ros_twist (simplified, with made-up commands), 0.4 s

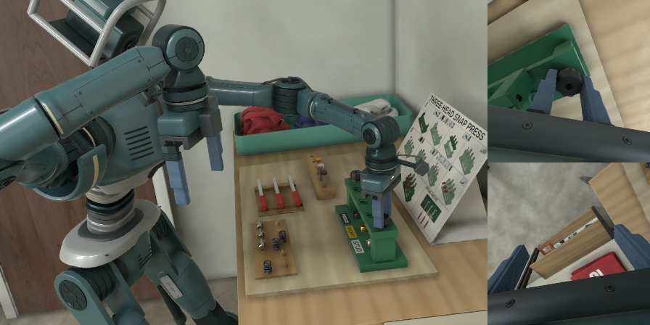R 384 -260 410, 0 0 -100, 0 100 0, 110. L 602 134 137, 0 0 -100, -24 -97 0, 30. Base. Camera 763 -889 735, -40 83 -39, 92 38 -12

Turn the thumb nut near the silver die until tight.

right_twist: {linear: {x: 0.000, y: 0.000, z: 0.000}, angular: {x: 0.00, y: 0.00, z: 0.00}}
right_gripper: {position: 0.110}
left_twist: {linear: {x: -0.002, y: 0.001, z: 0.000}, angular: {x: 0.00, y: 0.00, z: -0.11}}
left_gripper: {position: 0.001}
cmd_vel: {linear: {x: 0.000, y: 0.000}, angular: {z: 0.000}}
